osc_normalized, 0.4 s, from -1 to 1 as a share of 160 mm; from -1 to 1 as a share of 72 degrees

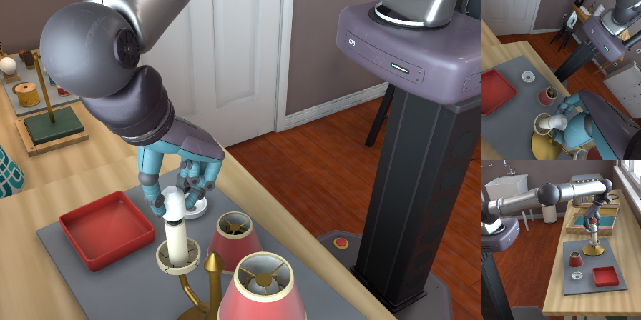R 589 155 223, 16 6 -99, -94 -31 -17, 23, tips 16 27 124, 24 65 126, 6 65 125, -10 43 56, -22 42 51. Base. Camera 732 566 608, -40 -69 -60, -87 50 0

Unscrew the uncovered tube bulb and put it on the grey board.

[0.002, -0.006, 0.002, -0.005, -0.002, 0.622, 0.85, -0.005, -0.006, 0.006, -0.002, 0.008, 0.000, 0.000, 0.000, 0.000, 0.000, 0.000, 0.000, 0.000, 0.000, 0.000, 0.000, 0.000, 0.000]
